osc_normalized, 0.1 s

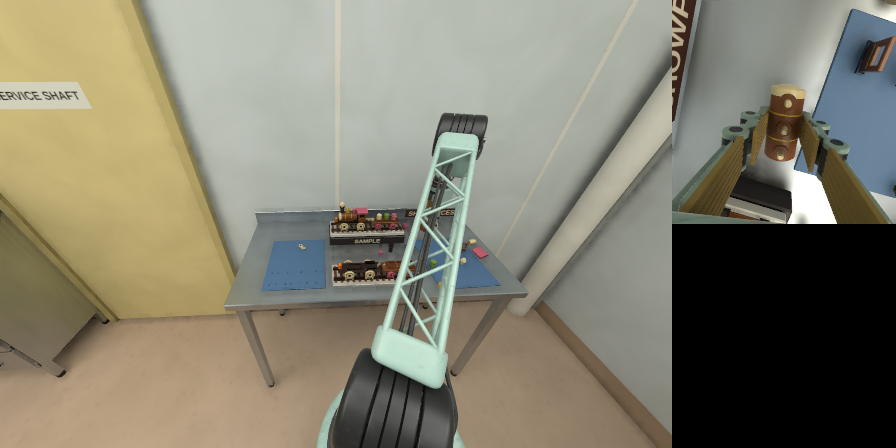R 208 -1006 979, 1 -2 -100, -76 65 -2, 42. Base. Camera 31 138 1692, 48 -67 -57, -81 -58 0

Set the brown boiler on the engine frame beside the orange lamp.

[-0.012, 0.139, 0.026, -0.002, 0.004, 0.188, 0.57, 0.000, 0.000, 0.000]
